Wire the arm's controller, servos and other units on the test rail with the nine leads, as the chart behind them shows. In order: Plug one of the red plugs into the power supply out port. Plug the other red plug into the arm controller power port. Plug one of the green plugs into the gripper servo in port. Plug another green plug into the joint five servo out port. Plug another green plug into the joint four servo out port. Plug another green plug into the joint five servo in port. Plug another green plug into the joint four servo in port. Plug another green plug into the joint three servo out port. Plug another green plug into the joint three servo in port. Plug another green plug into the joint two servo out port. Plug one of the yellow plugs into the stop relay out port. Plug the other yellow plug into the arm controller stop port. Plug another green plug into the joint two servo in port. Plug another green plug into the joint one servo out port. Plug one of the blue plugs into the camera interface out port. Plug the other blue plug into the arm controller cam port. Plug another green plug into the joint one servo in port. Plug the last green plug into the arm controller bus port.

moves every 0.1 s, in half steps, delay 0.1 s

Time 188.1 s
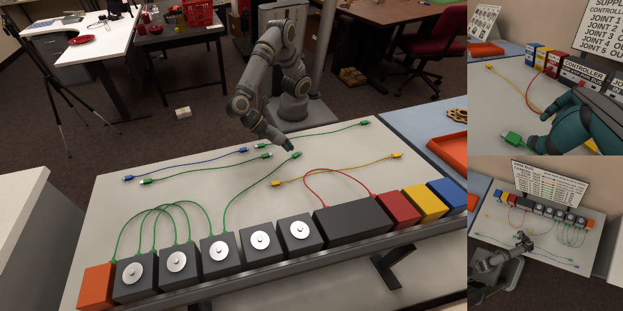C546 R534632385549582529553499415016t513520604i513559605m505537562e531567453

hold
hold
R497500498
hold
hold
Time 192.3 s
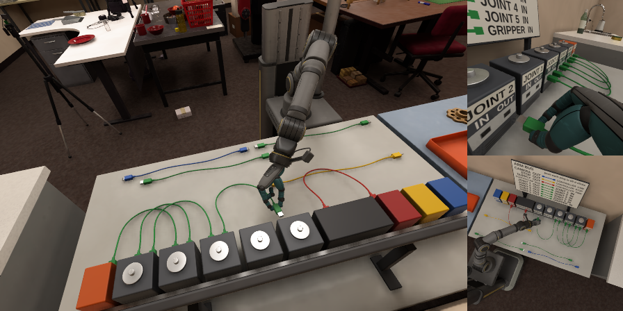C546 R516638329519581445405502470005t513526604i513551605m505537554e561573433

R508508479
Rt501509497i501492497m500501499
Rt501506498i501495498
Rt501505499i501496499m500500501
Rm500499502
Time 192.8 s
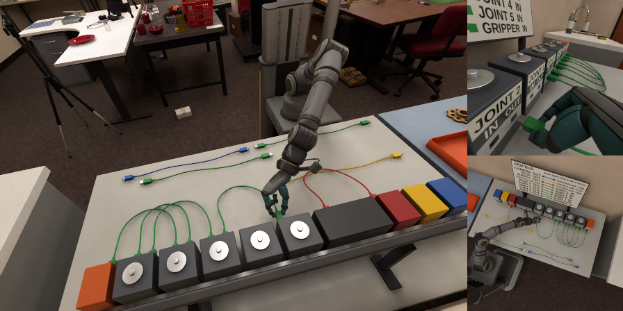C546 R517639326513581443402500478006t514526604i513551605m505538553e568578427

Rt500505499
Rm500500502
R499498497504500500500
R499498494511500502500
R501498491512500503500
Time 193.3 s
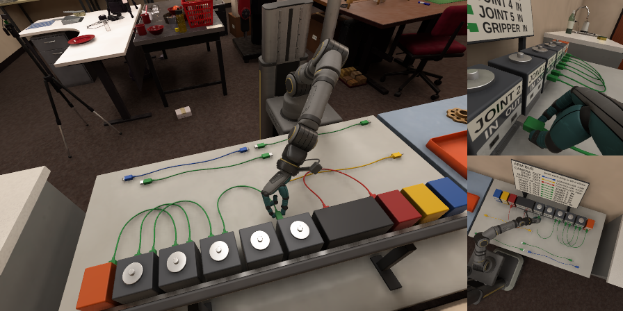C546 R517639326513581443402500478006t514526604i513552606m505537555e569579427

R501500491
R504500490504500500500
R501498491
R501498491
R501500491
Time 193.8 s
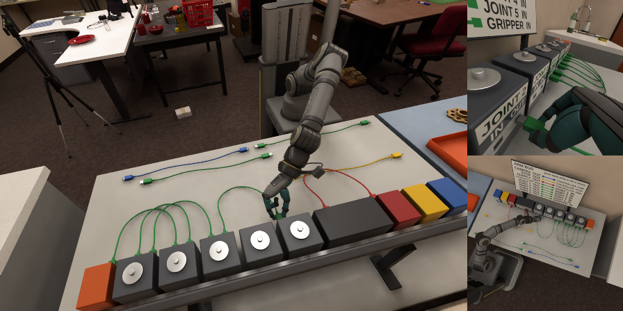C546 R517639324512585448402500478006t514526604i513552606m505537556e568580425

R502500492
hold
hold
Rt502506498i501493498
Rt502507498i501492498m500500499
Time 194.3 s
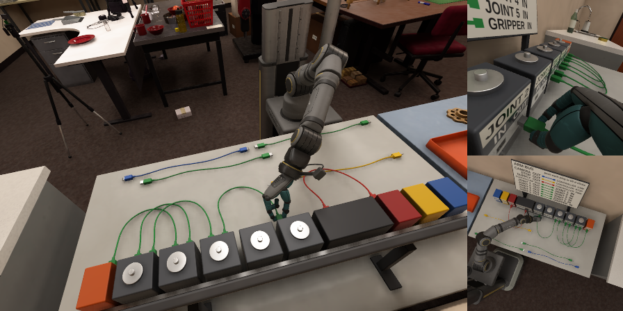C546 R517639323512585448402500478006t513526604i513552606m505537556e568581425

Rt502508498i501491498
Rt502512497i502487496
Rt503522491i504477490
Rt505533483i507467481
R501500494500502500500t505534482i507466480m500500499
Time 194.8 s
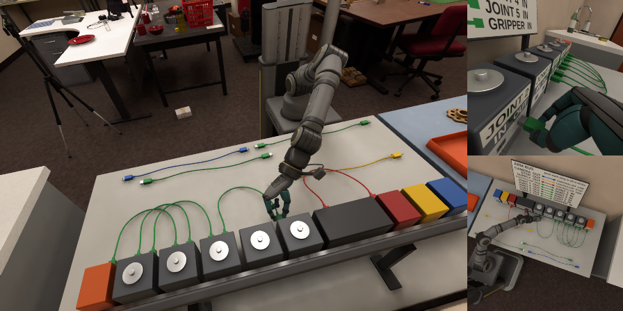C546 R517639323512585448402500478004t513528604i513551606m505537555e568581425

R504500490500504500500i508465479
R507500488500506500500t505533482m500500498
R508500486500508500500
R509502485500508500500
R509500485500508500500
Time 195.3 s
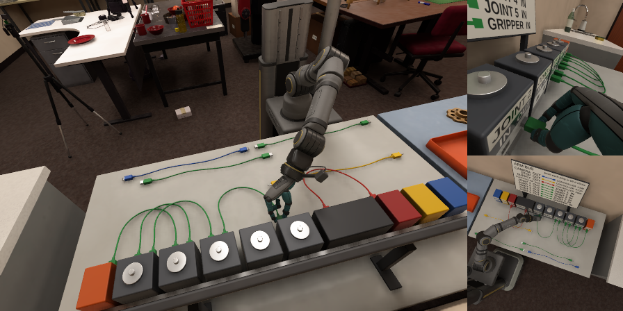C546 R518639322510585448402500482003t512528604i513551606m505537553e569583423

R510502483
R511502481
R513502480
R514502478
hold
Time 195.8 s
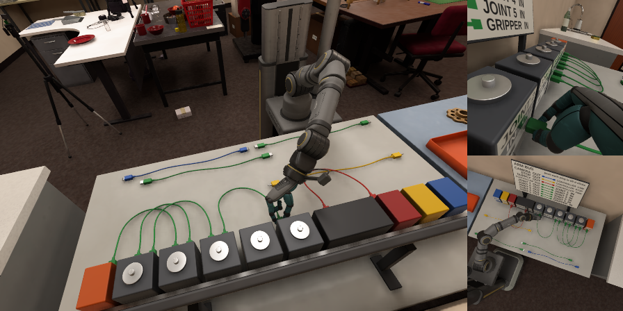C546 R519639320508585448401500486003t511529603i513551606m505537553e570585422

Rt509532482i508465479m500501500
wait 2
R501500494t505517493i504480492
R495496504t499500500i500499500m500499500
R494480517498492499500t500499500i499501500
R502464534498482499500t500499500i496501500
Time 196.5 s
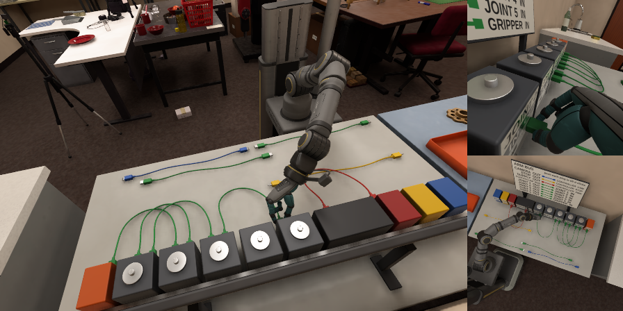C546 R519639320508585448401500485004t510528603i518552606m505538553e570585422

R525456555498462499500t500499499i499501499
R557462568498444499500t500498500i498502499
R586474569498430499500t501493500i499506499m500499505
R606486568498424499500t502494501m500499507
R616492564498422499500t502495501i500503500
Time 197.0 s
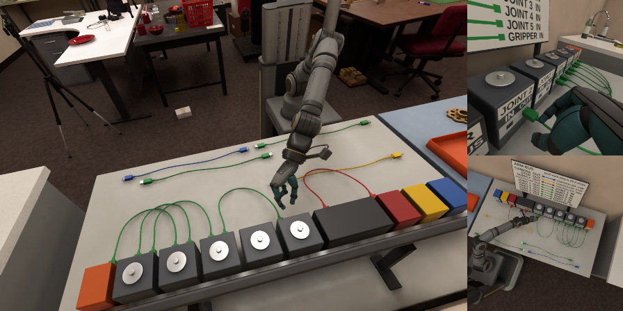C546 R526632330523584451409501459009t510525603i513556605m505537554e565571436

R621494563497422501500m500500505
R621494560497422501500m500501503
R621496560498422499500m500500502
R622496558498422496500m500500501
R622496558498422496500
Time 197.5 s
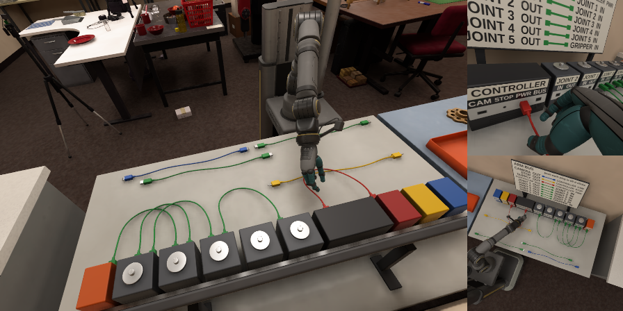C546 R551631344545584469444499417016t512520604i513559605m506536561e554563453

R619496554499422494500
R614498551500422496500
R599498544500422496500
R581500536500426496500
R552500522500446496500
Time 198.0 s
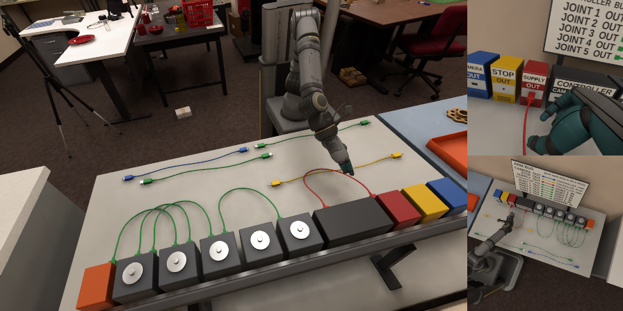C546 R576631357556583497496499400015t512520604i513559605m506536562e553562456

hold
hold
R502498501
hold
hold
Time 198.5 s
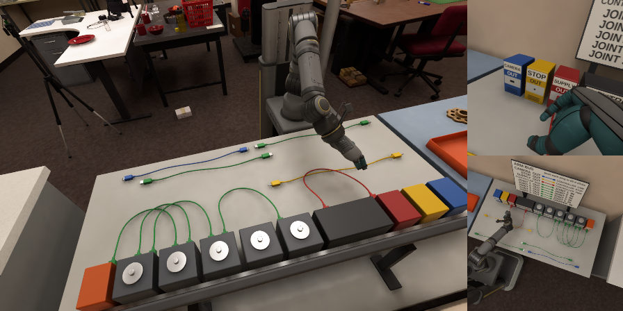C546 R582631360556582510520499402015t512520604i513559605m506536562e550563452

B499504500
B496514500
B492528500
B488542500
B485552500
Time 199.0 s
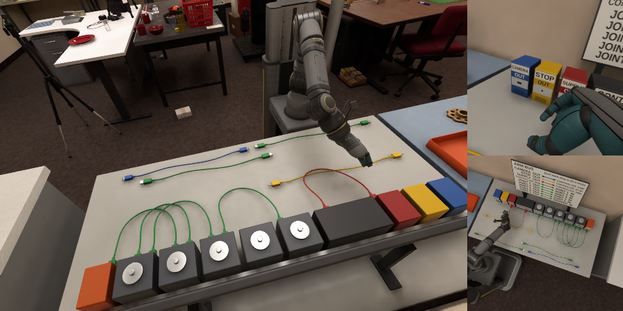C546 R587631363556582511520499402015t512520604i513559605m506536562e555563455

B483557500
B483556501
B485551501
B488542500
B492529500
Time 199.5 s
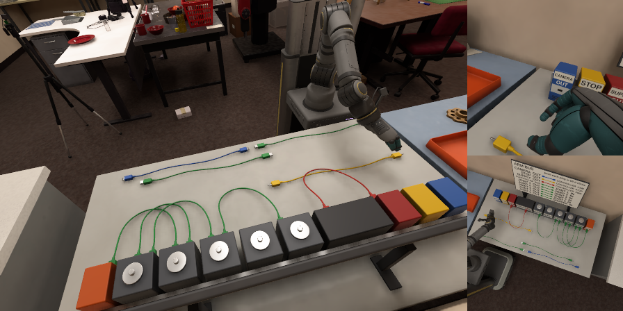C546 R616631378556582511520499402015t512520604i513559605m506536562e581563468

B496514500
hold
hold
hold
hold
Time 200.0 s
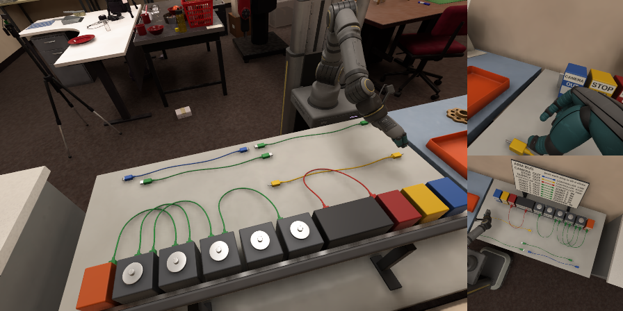C546 R620631380556582511520499402015t512520604i513559605m506536562e588563472

R506526501
R513552501
R521578504500498500500
R526584504
R523576505502498501500
